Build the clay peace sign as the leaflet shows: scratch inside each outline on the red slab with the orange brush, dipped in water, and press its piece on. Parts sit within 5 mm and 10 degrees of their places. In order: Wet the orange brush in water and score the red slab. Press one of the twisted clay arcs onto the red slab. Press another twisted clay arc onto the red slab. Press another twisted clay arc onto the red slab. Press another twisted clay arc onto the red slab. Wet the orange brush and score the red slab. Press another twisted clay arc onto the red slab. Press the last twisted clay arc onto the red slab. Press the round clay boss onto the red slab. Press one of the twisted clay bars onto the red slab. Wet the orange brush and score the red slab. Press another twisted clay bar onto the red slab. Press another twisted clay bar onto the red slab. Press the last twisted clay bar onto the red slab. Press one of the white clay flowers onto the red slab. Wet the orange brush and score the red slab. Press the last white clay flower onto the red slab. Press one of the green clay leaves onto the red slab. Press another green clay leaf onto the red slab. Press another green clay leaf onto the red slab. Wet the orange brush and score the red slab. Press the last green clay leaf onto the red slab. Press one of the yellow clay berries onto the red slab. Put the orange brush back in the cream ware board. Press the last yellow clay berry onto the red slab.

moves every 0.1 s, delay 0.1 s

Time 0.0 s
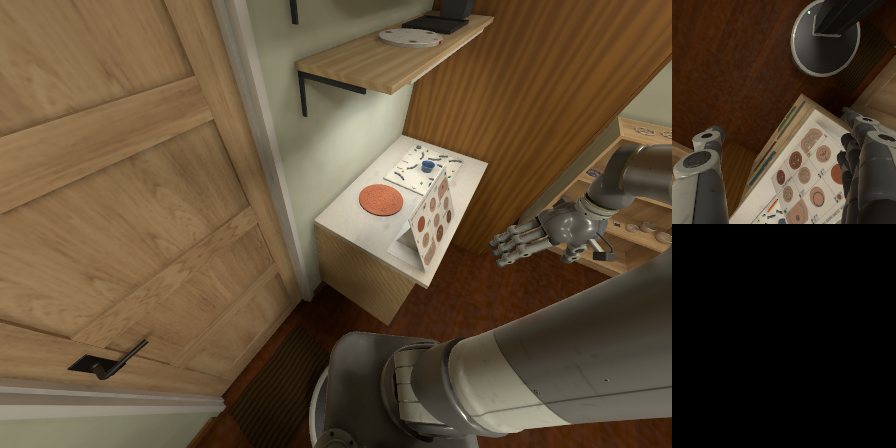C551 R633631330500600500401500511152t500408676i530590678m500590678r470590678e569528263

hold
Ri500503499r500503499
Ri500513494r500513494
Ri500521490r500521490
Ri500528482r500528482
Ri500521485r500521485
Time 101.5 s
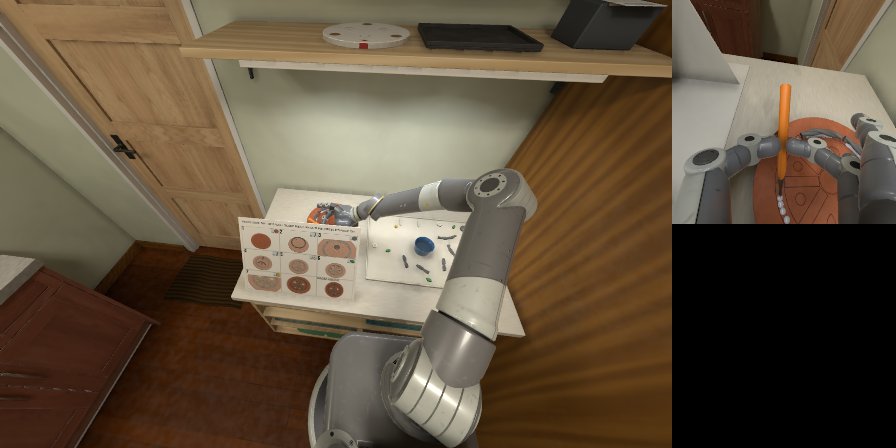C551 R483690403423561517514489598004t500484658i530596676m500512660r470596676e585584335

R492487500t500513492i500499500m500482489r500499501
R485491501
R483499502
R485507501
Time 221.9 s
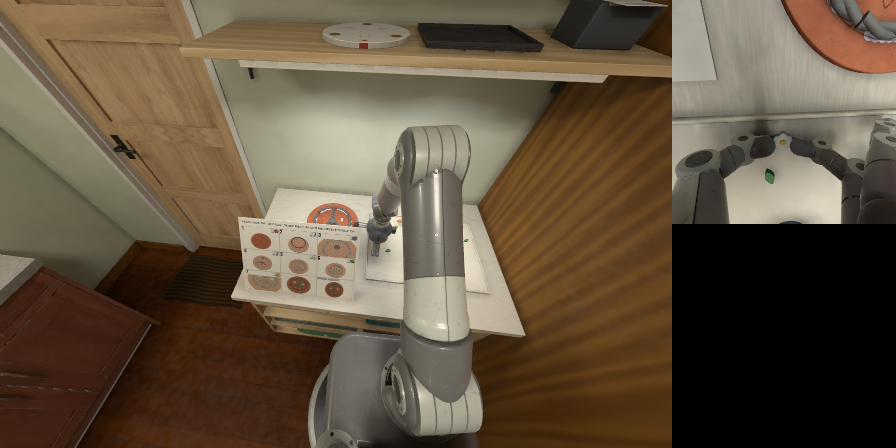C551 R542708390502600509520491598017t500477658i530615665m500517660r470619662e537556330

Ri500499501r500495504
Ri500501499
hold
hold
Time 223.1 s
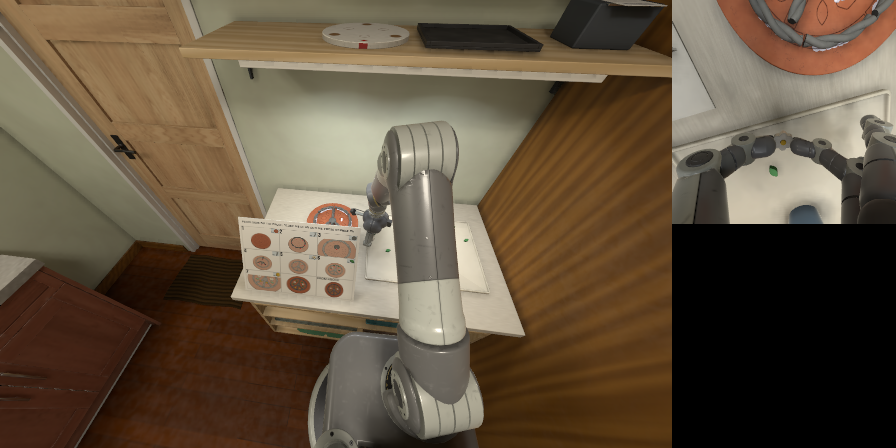C551 R536699397504600506554493584016t500478658i530605672m500518660r470611668e526557329

R478500523500534501500
R478500523500534501500
R478501523500534501500
R478501524500534501500
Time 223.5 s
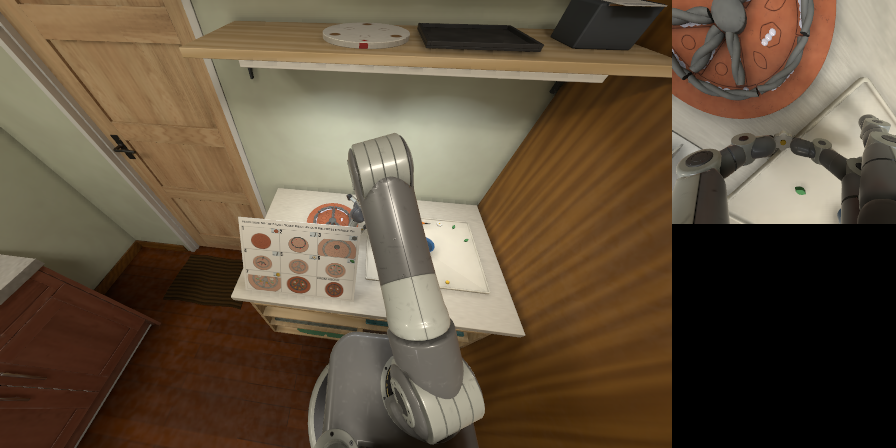C551 R526699407505600502590495544016t500478658i530604672m500518660r470611668e513566333

R479500523500534501500
R479500523500534501500
R479501523501534501500
R479501523501533501500
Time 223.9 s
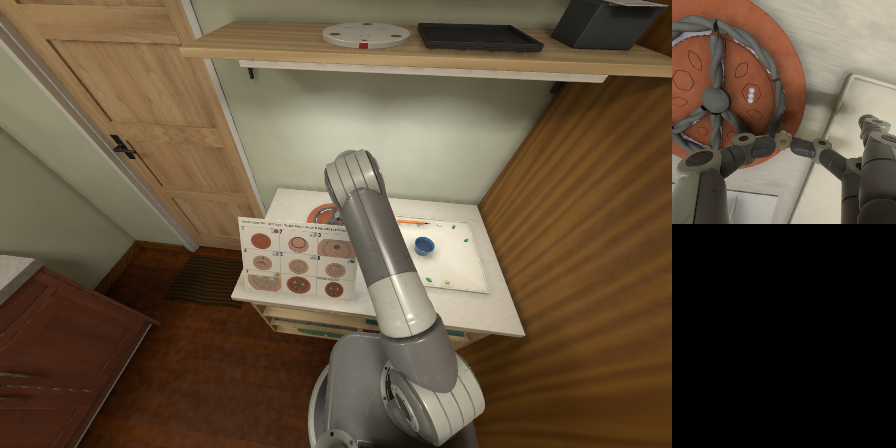C551 R517700417504600499600496492016t500478658i530604672m500518660r470611668e505577337

R480500521501531502500
R483500519501528501500
R488500514501520501500
R492501508501512501500
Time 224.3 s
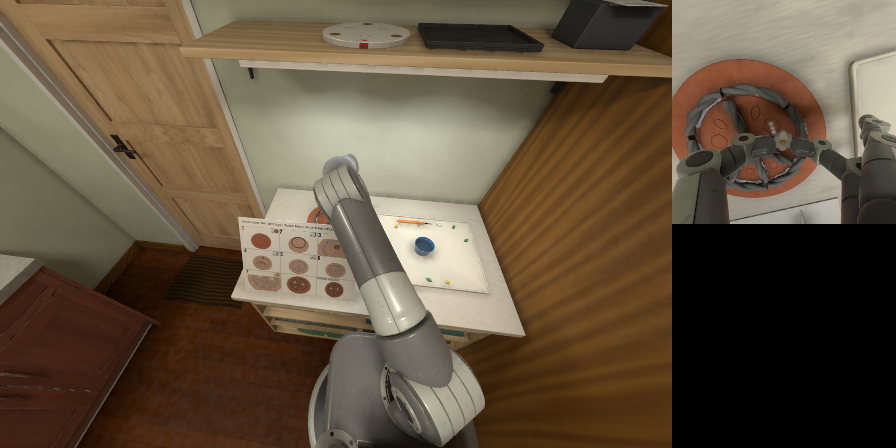C551 R508700426502600498586497449016t500478658i530604672m500518660r470611668e501587339

R497500503
R500500501501501500500
hold
hold
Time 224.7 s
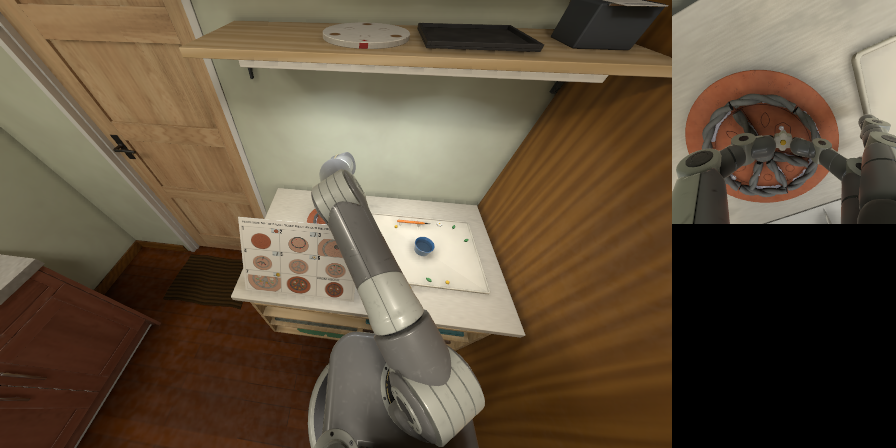C551 R507700428502600499582498443016t500478658i530604672m500518660r470611668e501588339

hold
R500504499
R500508499
R500511499
R500510500
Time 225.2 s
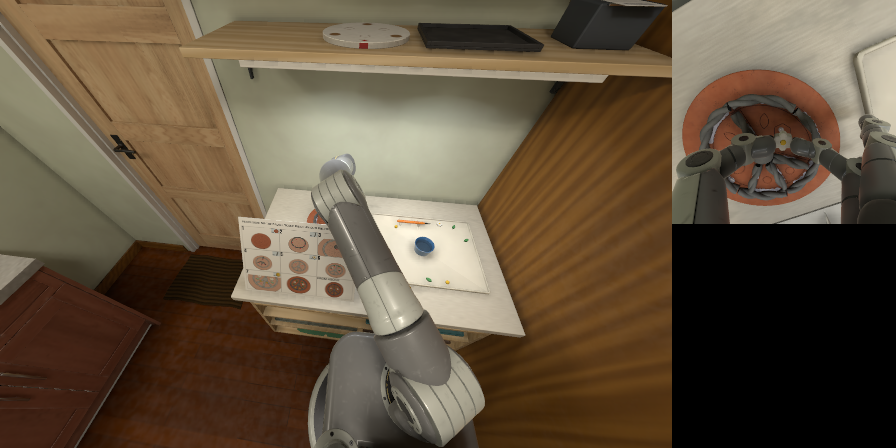C551 R507702427502600499582498443016t500478658i530604672m500518660r470611668e500589340

R500506500
R500502500t500502499m500496498
R500501500499501500500t500501500m500499500
R500500500t500499500m500501500
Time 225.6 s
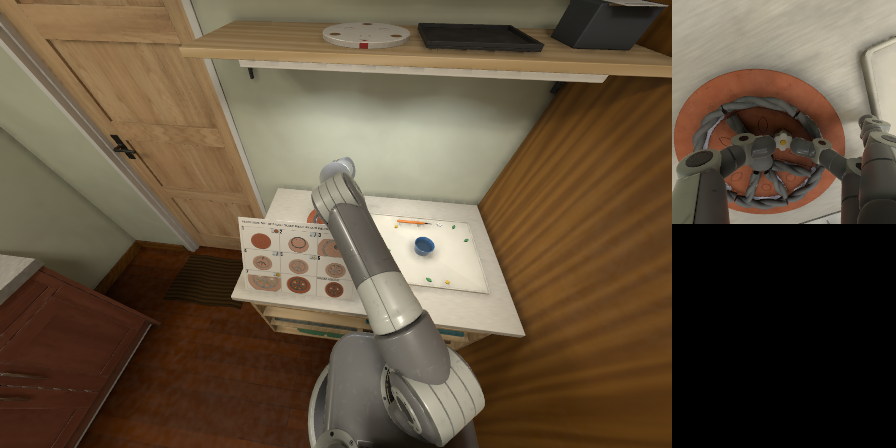C551 R507705427502600499582498443016t500478658i530604672m500518660r470611668e501590341

R501500500500500500500t500498500m500502500
Rt500496500m500504500
Rt500498500i500509494m500504500r500506496
Ri500513491r500508494
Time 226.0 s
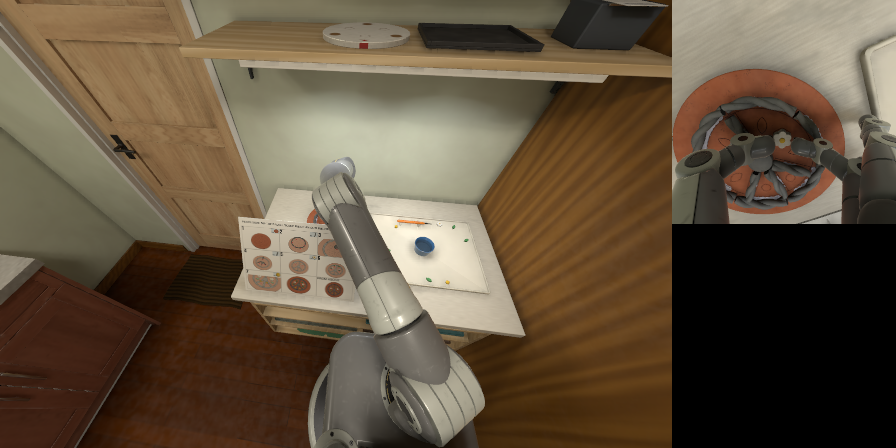C551 R507705427502600499582498443021t500476658i530604672m500520660r470611668e501590341

Ri500516488
Ri500513490r500505496
Ri500509493r500505495
Ri500505496r500505495
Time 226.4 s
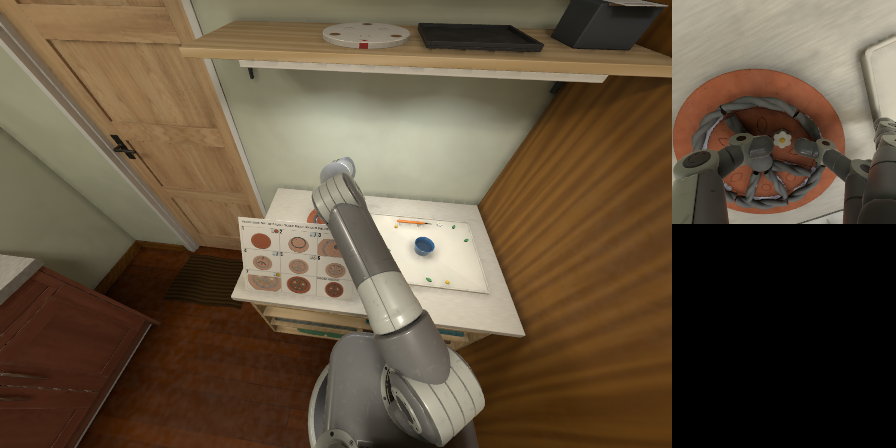C551 R507705427502600499582498443023t500475658i530621660m500522660r470619662e501590341

Ri500502498r500505496
Ri500501499
R500499500
R500494500i500503497r500505496
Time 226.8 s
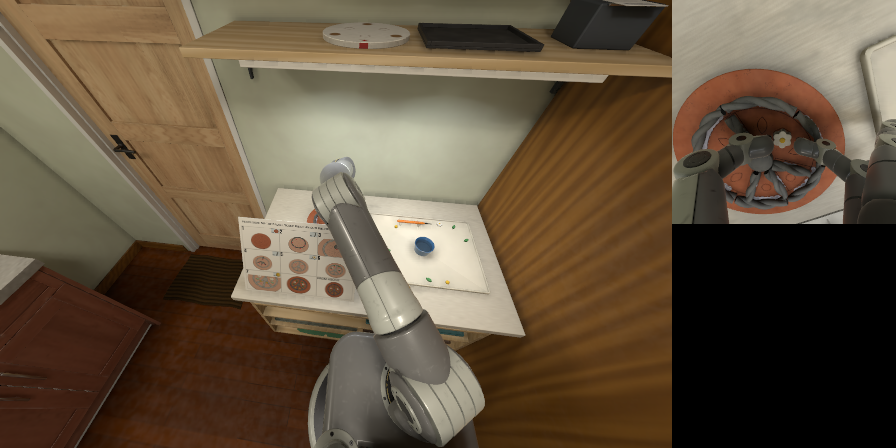C551 R507705427502600499582498443023t500475658i530622659m500522660r470621660e501590341

R502489499t500496500m500504500
R506488496499500498500t500488500m500512500
R510489493498500497500t500485506i500504497m500520512
R512491491497500496500t500481515m500516514
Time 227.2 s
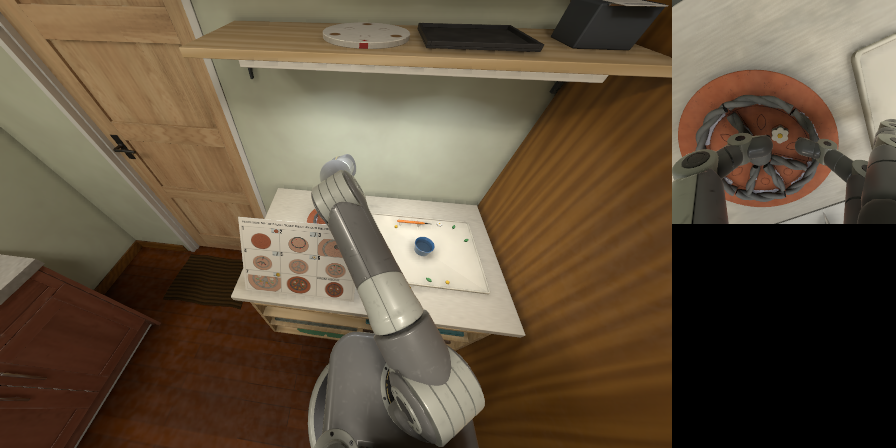C551 R509701426503600498582496443035t500470658i530622659m500528661r470624657e500587339

R514491491497500496500t500485516i500503497
R513491491497500496500t500490511i500501499m500506507
R513493491497500496500
R510498494498500497500m500503502
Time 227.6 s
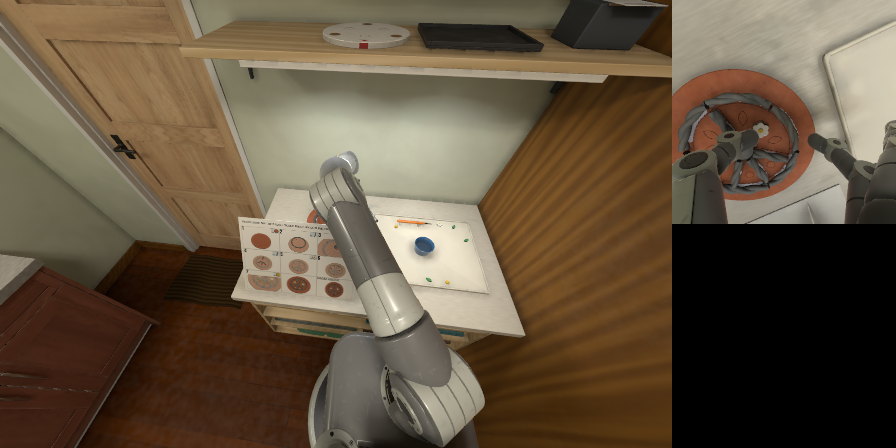C551 R515697422509599494582489443068t500452674i530625656m500544676r470625657e500584338

R506503496498500498500
R503507498
R501508499
hold
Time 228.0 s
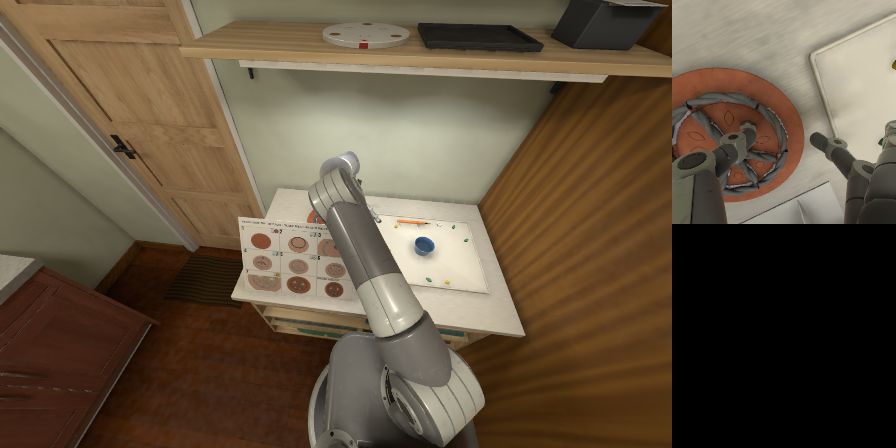C551 R517698421511599492581486443071t500452675i530625656m500546677r470625657e500586338

hold
R500501500
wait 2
R500495500
R502490500500499500500t500503495m500496494
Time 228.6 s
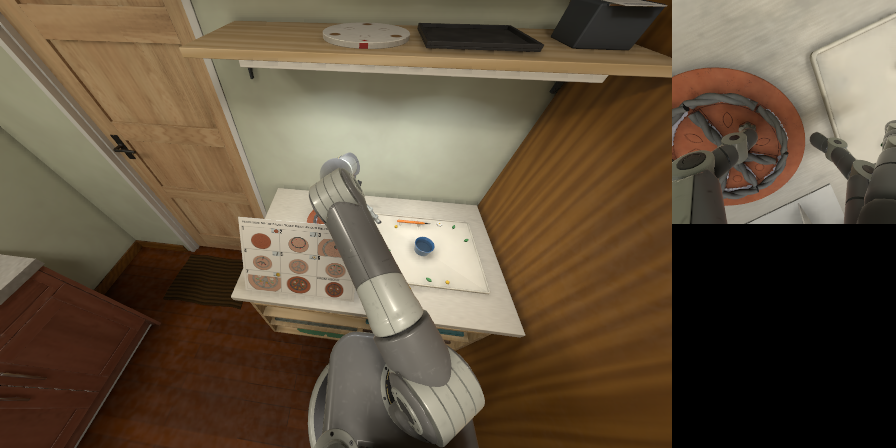C551 R517698420511599492581486443070t500452674i530625656m500546677r470625657e500586338

R508491500500494500500t500508490m500488484
R516495499500487500500t500512484m500488484
R527498500500478501500t500511487m500490489
R537499501501471501500t500508491m500491496
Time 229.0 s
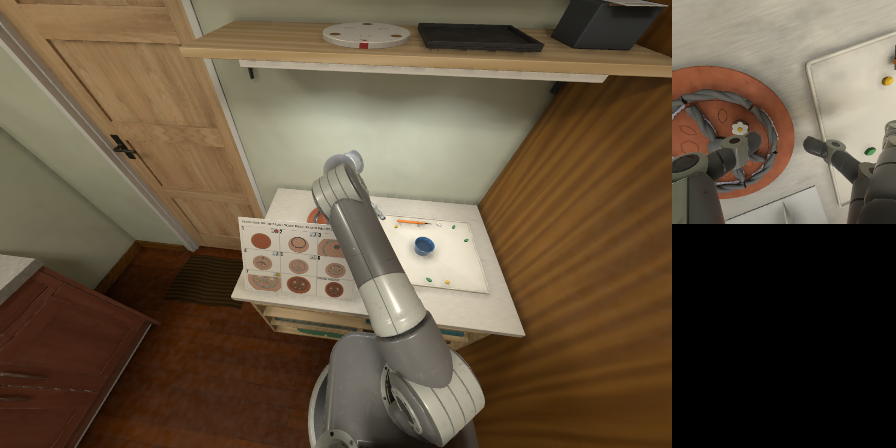C551 R524695420512599494591487461046t500463662i530625656m500532661r470625657e504581338

R543500500501467502500m500489499
R545499499500465502500t500502499m500489500
R546499500500464501500t500502501m500495500
R546500500500464501500t500505502m500496500
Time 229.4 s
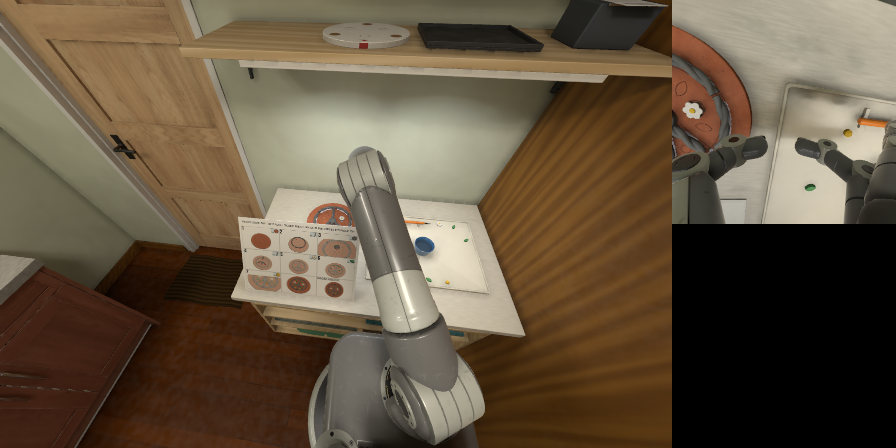C551 R544695421511599501599489513030t500468657i530625656m500521660r470625657e518573339

R546500500500464502500t500507501
R547500500499464502500
R547499501499464501500t500505500
R546500500499464501500t500504500
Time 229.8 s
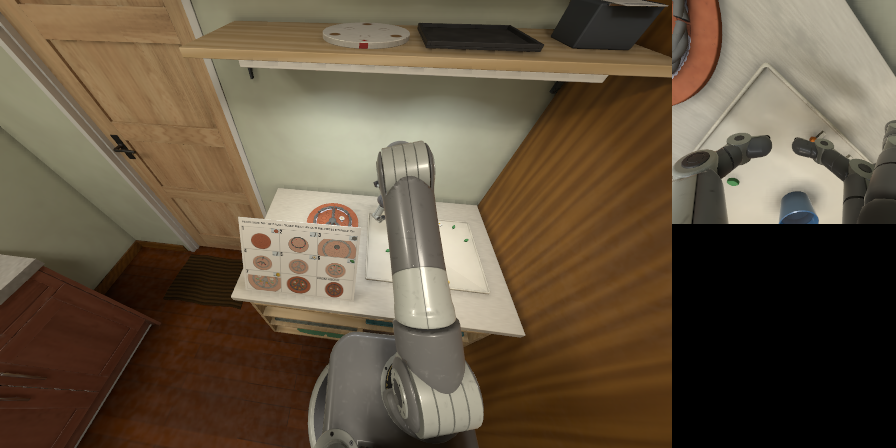C551 R564696421507600505577492564022t500474658i530625656m500520660r470625657e537570340

R545500500499464501500t500504500
R546499501499465501500t500501499i500498502m500496498r500498501
R542500500499468501500t500502500i500499500m500500501r500499500
R535500500499472501500m500501500r500501500
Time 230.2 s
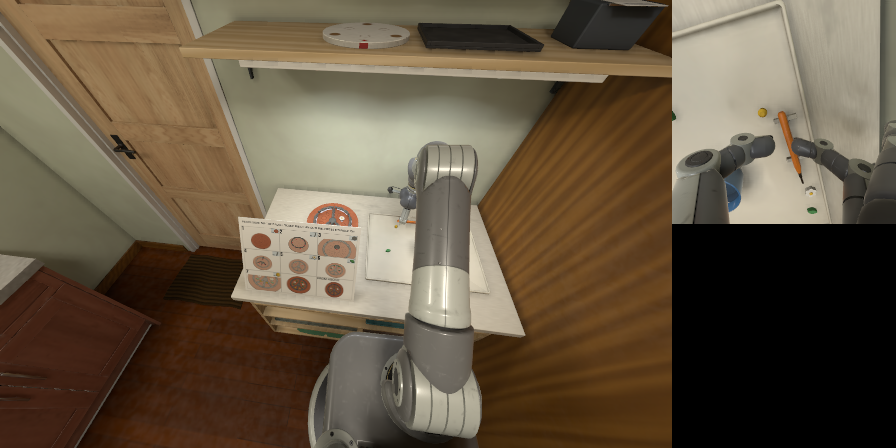C551 R583696421502600506533494594017t500477658i530624658m500518659r470623658e556571339

R524500500499480501500i500501499m500502501
R515500500500489500500
R506500500500495500500
hold
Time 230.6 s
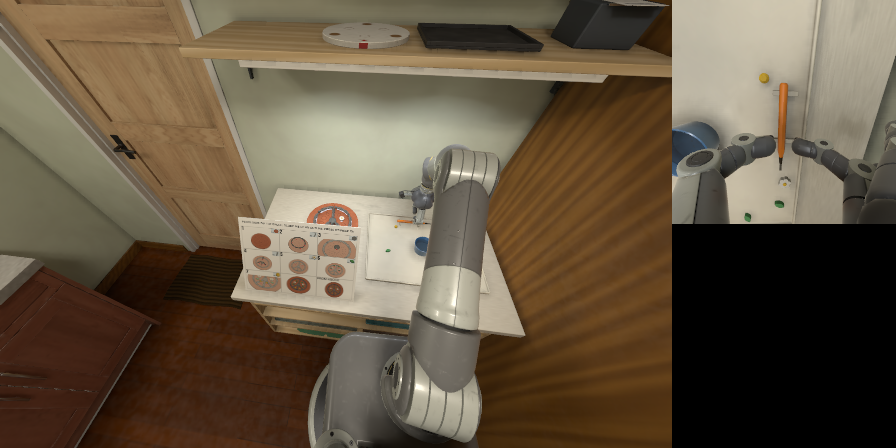C551 R591696421501600505513495599018t500478658i530625656m500520660r470625657e563573339

hold
hold
R500500500
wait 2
R500506500
R500513501
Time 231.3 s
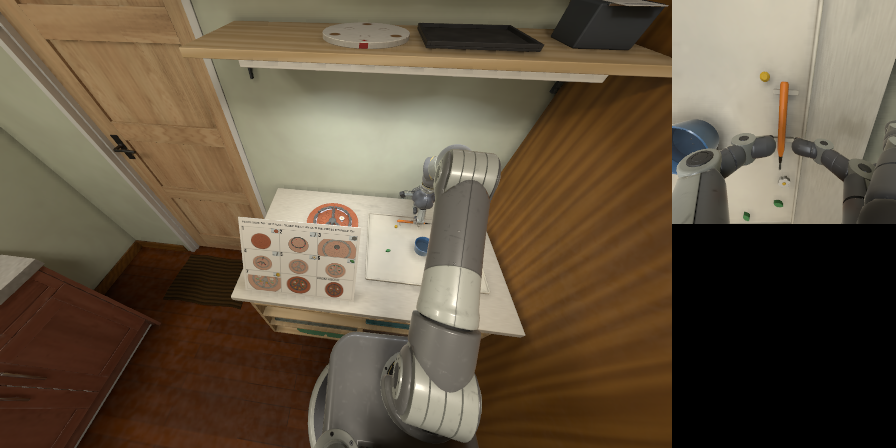C551 R591696421501600505513495599018t500478658i530625656m500520660r470625657e563574339

R500520501
R500523501500501500500
R500519499
R500512500
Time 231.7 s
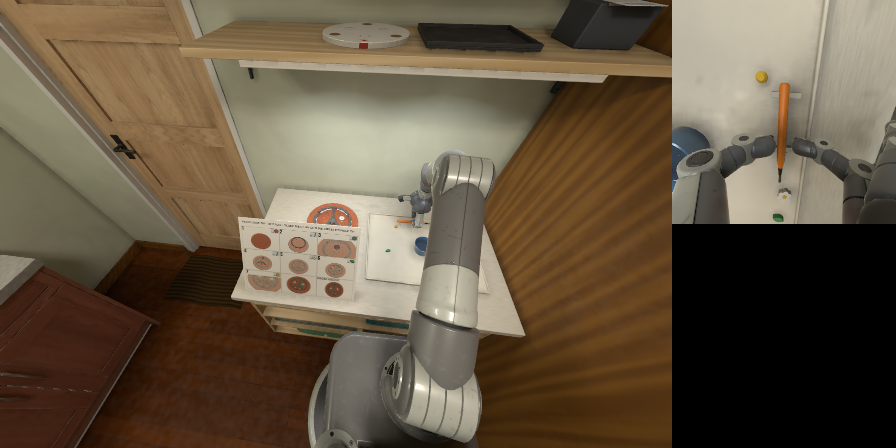C551 R591705421500600505514495599018t500478658i530625656m500520660r470625657e564579342

R500505500
hold
hold
Rt500504500m500496500
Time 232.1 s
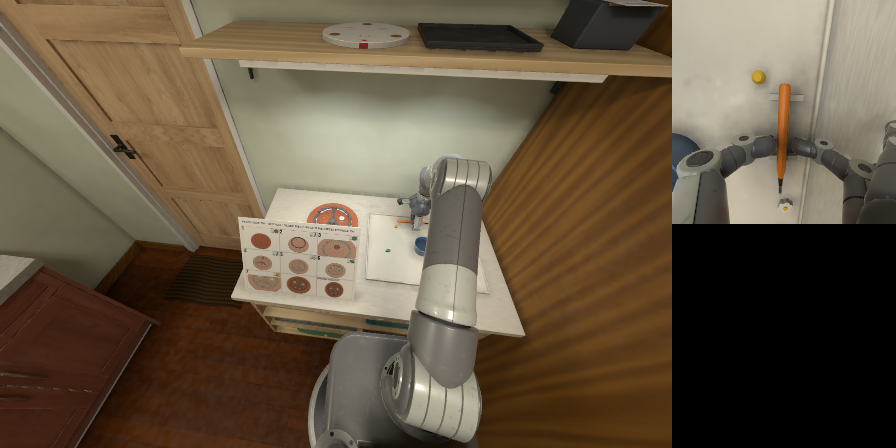C551 R591707421500600505514495599018t500478658i530625656m500520660r470625657e564580342

Rt500505500m500495500
Rt500505500m500495500
Rt500504500m500495500
Rt500504500m500495500
Rt500499500m500499500
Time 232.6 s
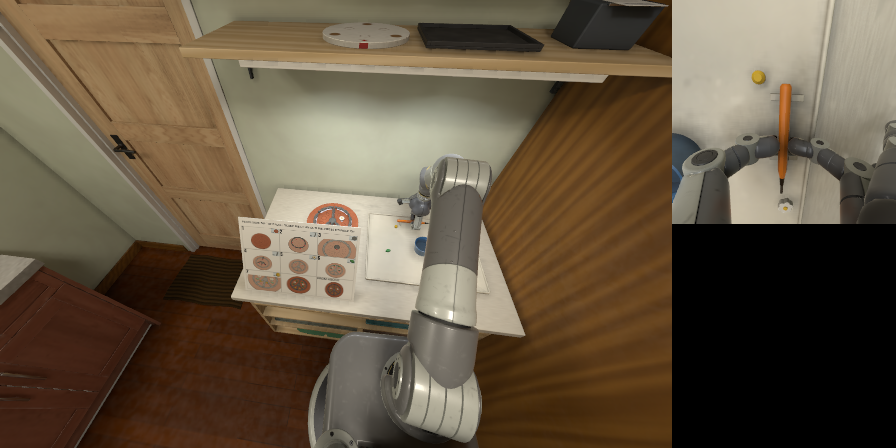C551 R591707421500600505514495599008t500483658i530625656m500514660r470625657e564580342

R500501500t500500498i500498502m500497498r500498502
Rt500501498i500493506m500496497r500495505
Rt500502498r500493506
Rt500503498i500493506m500496498r500493506
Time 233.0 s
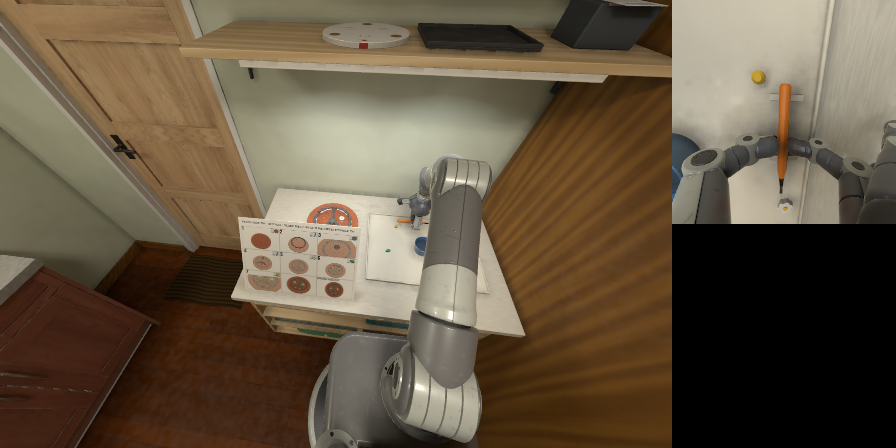C551 R591707421500600505514495599007t500483658i530622660m500513660r470623659e564580342

Rt500503499i500492506r500494505
Ri500493505r500494505
Rr500495503
Ri500496503r500499501
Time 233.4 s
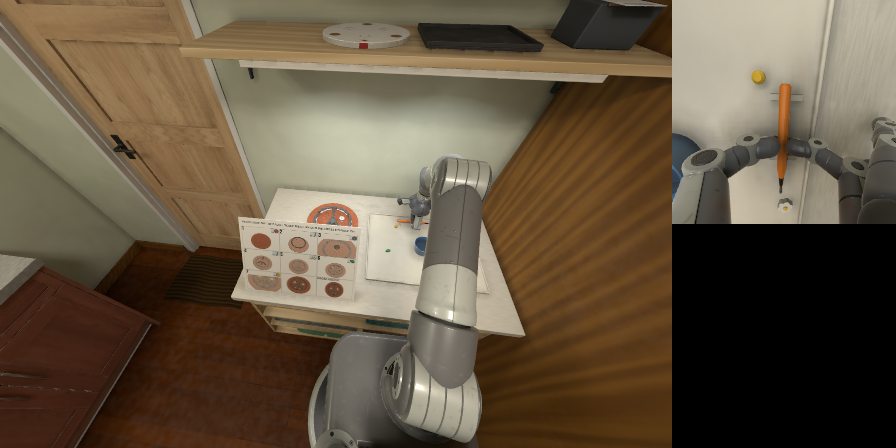C551 R591707421501600505514495599005t500484657i530613666m500512659r470615665e564580342

Ri500496503
hold
hold
R500494500i500501499r500502498
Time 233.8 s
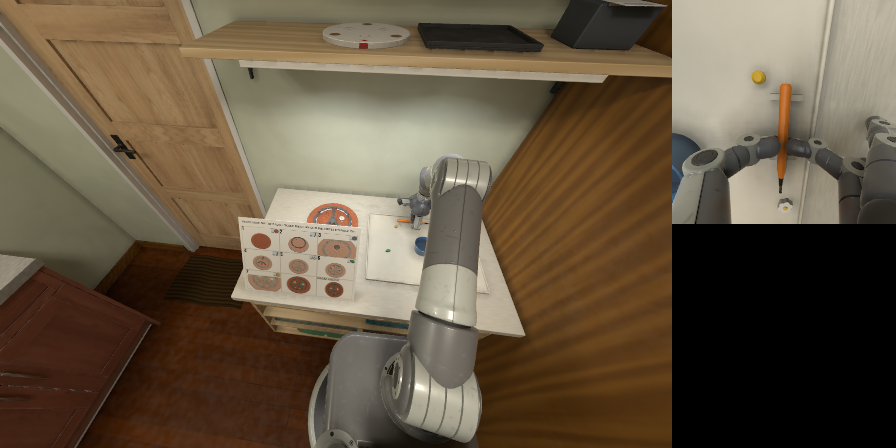C551 R591707421501600505514495599005t500484657i530609669m500512659r470614666e564580342

R500485499i500503497r500503498
R499472496501501502500t500503499i500504497m500496499r500503497
R497463490501502506500m500495498
R495460479503505513500t500504498i500501499m500494497r500503497
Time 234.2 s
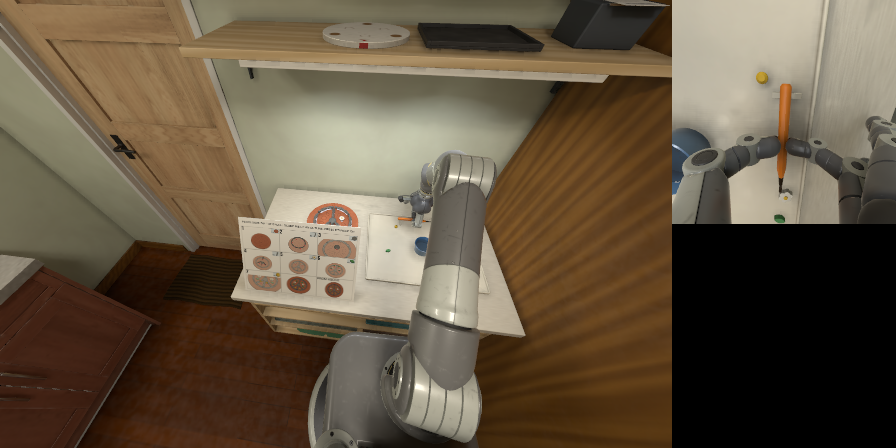C551 R590698420498600506515494599005t500484657i530612667m500512659r470614666e565572337

R493463466505508521500t500505498i500499501m500493497e527462463
R491469456507510527500t500505497i500498501m500492496r500504497e530465459
R488477452508512530500t500506497i500498502m500491496r500504497e531472460
R489487456508511528500i500497502m500490495e533482463
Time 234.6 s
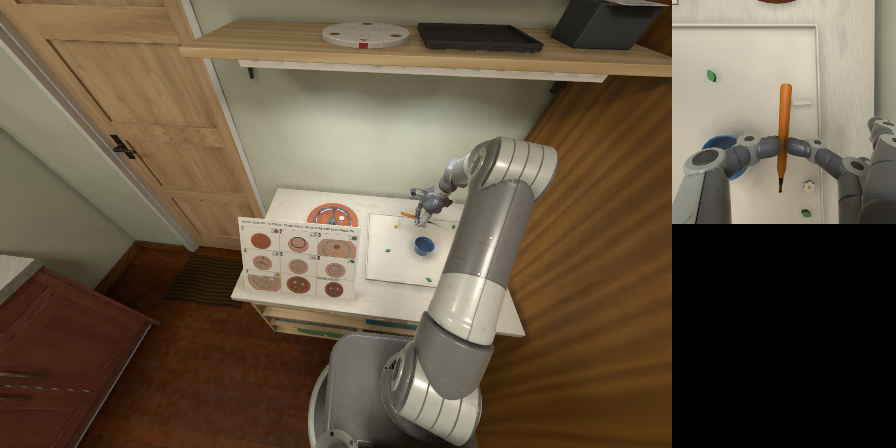C551 R586683405469594517529492595005t500484658i530611667m500512660r470612667e576556320

R491495463508509523500t500507497i500497502m500489495r500502498e534492469
R494499475506507517500
R496500485504504511500t500508496i500496502m500488494r500501499
R497501493501502506500t500509495i500496502m500487492
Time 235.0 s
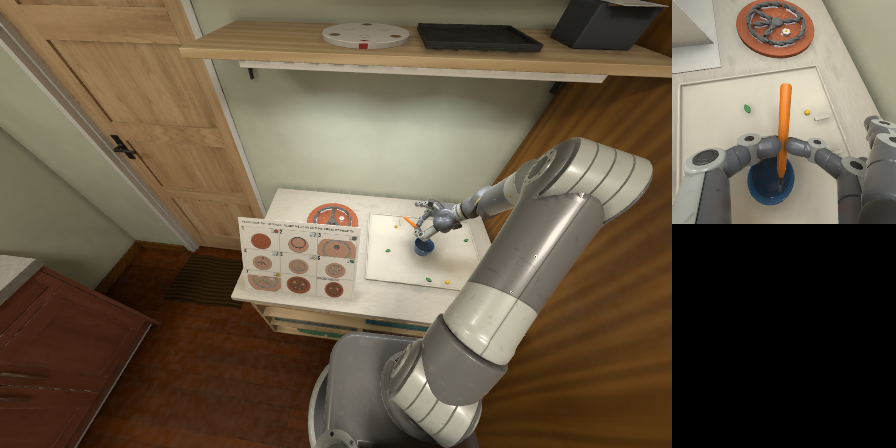C551 R581680391447578532543492590004t500484658i530608669m500512660r470610669e587554310

Ri500496502m500486492r500503498
Rt500510494i500497502m500485491r500503498
Ri500497502m500484491r500502498
Rt500511494i500496502m500483490
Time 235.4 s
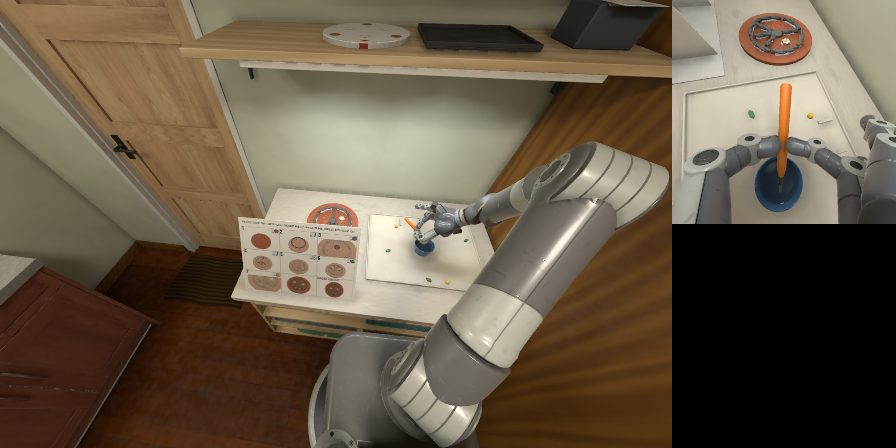C551 R581681390444576533544494590004t500484658i530604672m500512660r470611668e588554310

Rt500511493i500496502r500499500
Rt500512493i500496502m500482489r500501499
hold
Ri500496502m500481488r500504498
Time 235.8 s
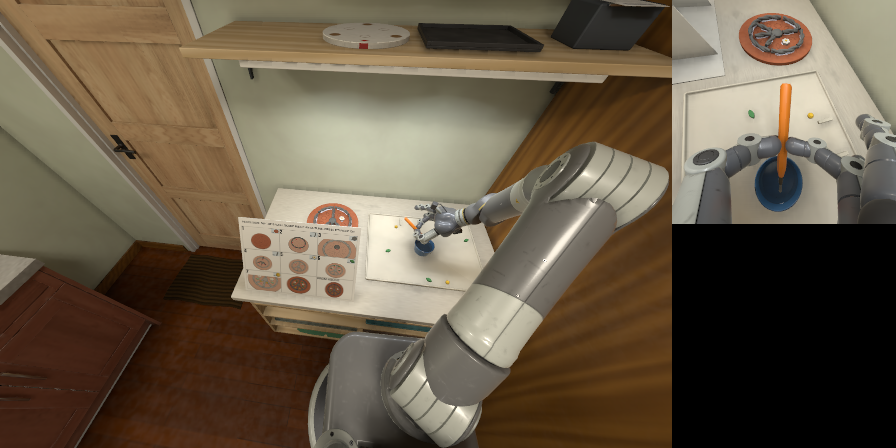C551 R581681390444576533544494590004t500484658i530600674m500512661r470605672e588554310

R500505499
R500511499
R500519500t500512492i500498501r500501499
R500523500i500498501r500498501
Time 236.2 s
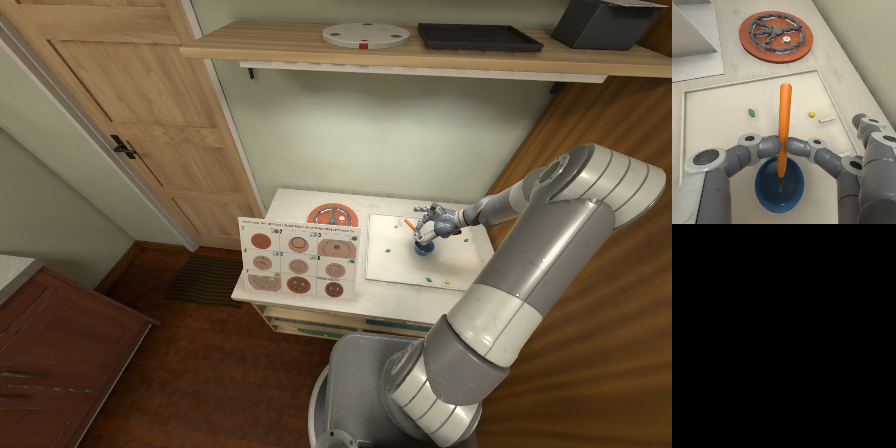C551 R581684390444576533544494590004t500485658i530597675m500512660r470608670e590557311

R500520500
R500513500r500496502
R500500499r500496502
R499488500
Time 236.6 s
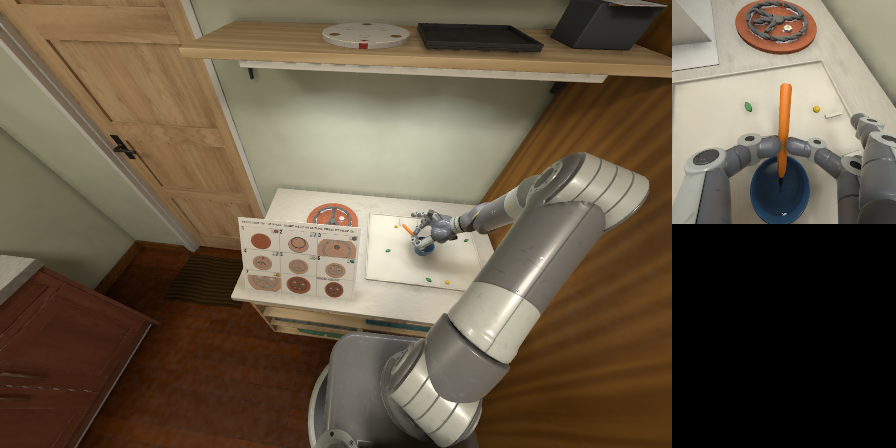C551 R581692390444576532544494590004t500485658i530595676m500512660r470605672e592560313

R497478501r500496502
R492475502501499500500r500496502
R480483506501498501500
R467493511501497502500r500496502
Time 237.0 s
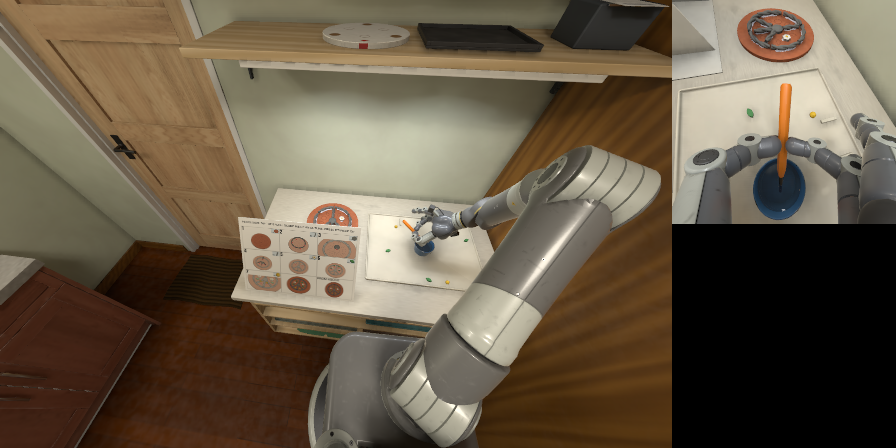C551 R578682391444576533544493590004t500485658i530595676m500512660r470600674e588555311

R455500516501496502500
R447501519502495502500
R444501519502495503500
R444501519502495503500
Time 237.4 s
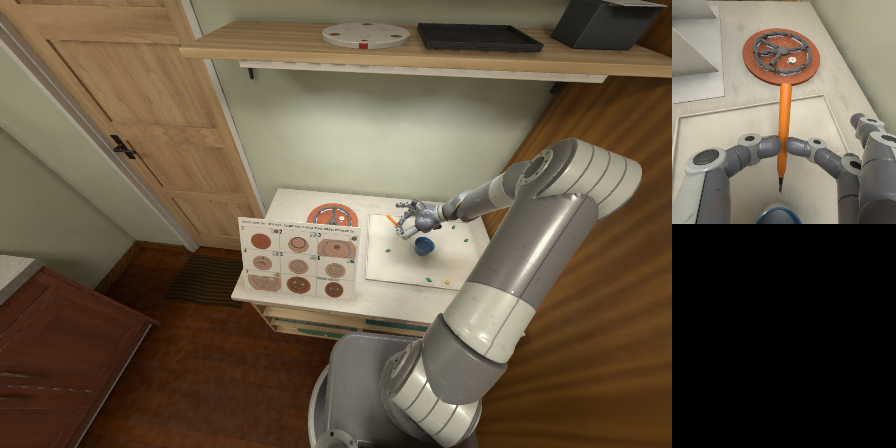C551 R558682398439573531538492592004t500485658i530595676m500512660r470597675e582556316

R444501519502495503500
R444501519502495503500r500498500
R444501519502495503500
R444501519502496503500
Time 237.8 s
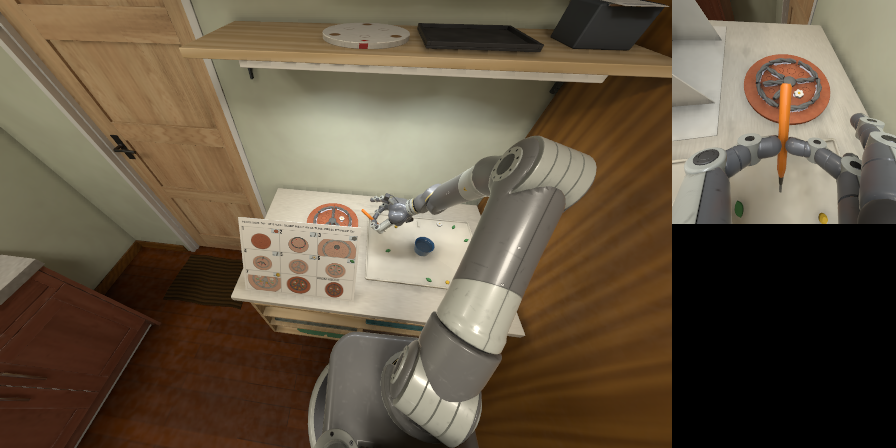C551 R533683406434570527530492595004t500485658i530595676m500512660r470596676e576560324

R444501518502496503500
R444500519502495503500
R445501519502495502500
R444501519502496503500
